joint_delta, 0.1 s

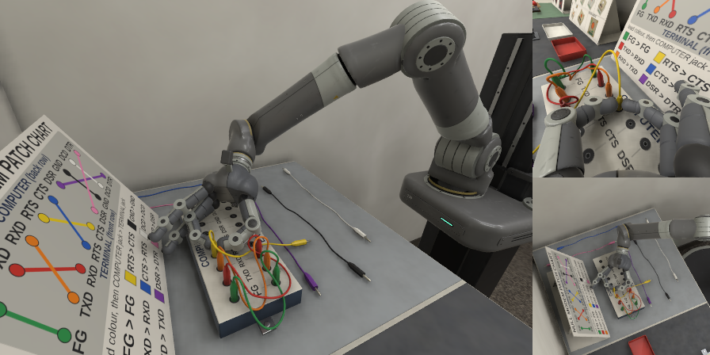R joints -15 44 -37 95 68 95 -67, 746 99 878, 42 79 -44, 89 -46 2, 5, tips 0 -17 159, 30 96 176, 0 11 162, -30 95 176. Torso joints 570. Base. Camera 766 480 1213, -26 -85 -46, -96 29 1

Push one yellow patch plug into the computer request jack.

R499500500500501498499508t500495499i500504498m500507499r500504498 B500500500
